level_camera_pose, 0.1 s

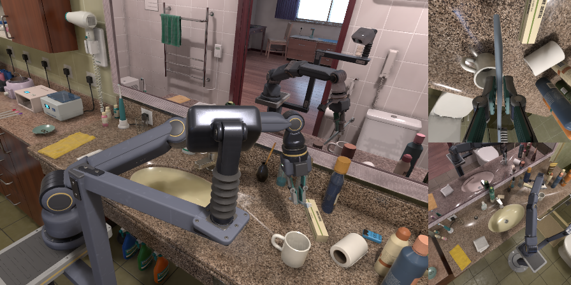R 275 507 601, 23 96 -18, 97 -22 9, 10. Camera 1594, 3 49 87, 100 -6 0
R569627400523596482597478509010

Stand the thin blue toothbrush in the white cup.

R569624395527592472595478520000
